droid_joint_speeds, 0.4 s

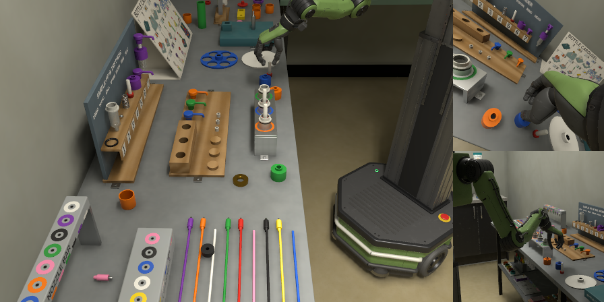R joints -1 26 110 -81 46, 464 -345 117, 1 -1 -100, 77 -63 1, 21, tips 15 29 124, 24 65 125, 7 65 125, -10 40 66. Torso joints 815. Base. Camera 1364 784 857, -42 -66 -62, -83 55 -3

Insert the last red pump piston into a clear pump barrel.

[-0.26, 0.30, -0.06, -0.07, 0.78, 0.78, 0.000, 0.000, 0.000, 0.000, 0.000, 0.000, 0.000, 0.000, 0.000, 0.000, 0.000, 0.000, 0.000, 0.000, 0.000, 0.000]
